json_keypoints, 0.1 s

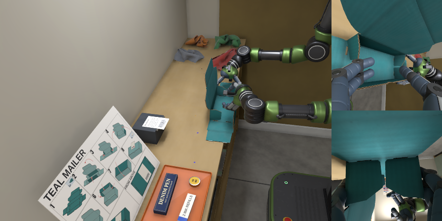R 519 -101 898, -5 84 -54, -100 -6 0, 115, tips 0 -74 145, 12 58 147, -12 58 150. L 500 65 975, 54 -62 -56, -5 -69 72, 45, tips 0 32 146, 12 -30 146, -12 -30 146. Base. Camera 388 1133 1674, 30 -76 -58, -95 -30 -10
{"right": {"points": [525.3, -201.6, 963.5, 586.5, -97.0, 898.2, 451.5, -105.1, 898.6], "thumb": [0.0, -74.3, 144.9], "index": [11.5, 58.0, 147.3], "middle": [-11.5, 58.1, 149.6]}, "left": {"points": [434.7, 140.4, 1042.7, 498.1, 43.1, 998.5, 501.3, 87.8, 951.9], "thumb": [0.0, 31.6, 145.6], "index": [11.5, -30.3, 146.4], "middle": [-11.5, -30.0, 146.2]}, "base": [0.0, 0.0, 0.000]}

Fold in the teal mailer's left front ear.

{"right": {"points": [525.2, -201.3, 963.0, 579.0, -97.1, 897.6, 458.9, -104.5, 897.8], "thumb": [0.0, -60.2, 149.7], "index": [11.5, 31.2, 147.2], "middle": [-11.5, 50.3, 151.2]}, "left": {"points": [424.4, 167.0, 1045.2, 486.8, 66.6, 1007.1, 482.6, 104.5, 955.0], "thumb": [0.0, 32.4, 145.7], "index": [11.5, -30.1, 146.4], "middle": [-11.5, -30.2, 146.1]}, "base": [0.1, 0.0, 0.000]}
